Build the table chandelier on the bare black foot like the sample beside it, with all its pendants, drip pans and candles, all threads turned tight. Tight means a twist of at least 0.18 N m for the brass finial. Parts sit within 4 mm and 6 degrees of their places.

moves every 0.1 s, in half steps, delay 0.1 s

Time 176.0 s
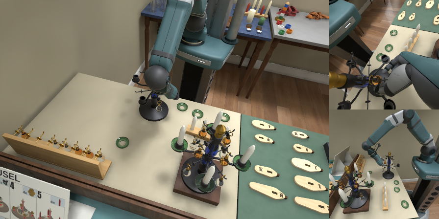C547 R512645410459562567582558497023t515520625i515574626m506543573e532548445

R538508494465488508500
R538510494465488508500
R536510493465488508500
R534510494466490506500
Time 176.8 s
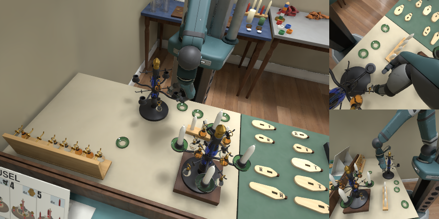C547 R525649406445578531577561483023t515520625i515574626m506543573e542536459

hold
hold
hold
R487496502510500499500
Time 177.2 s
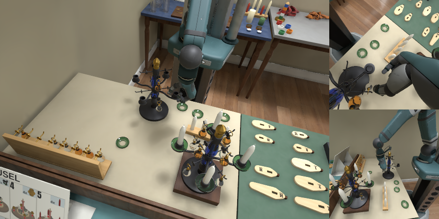C547 R525649406445578530577561483023t515520625i515574626m506543573e542535459

R473492503521500496500
R461488503530502492500
R457484503534502489500
R457482507535502488500
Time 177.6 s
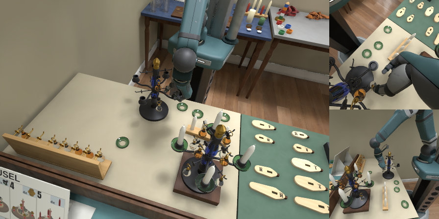C547 R518647407449573545580559494023t515520625i515574626m506543573e537540453

R459482511535502488500
R463494520529504486500
R468508528522506490500
R478516526
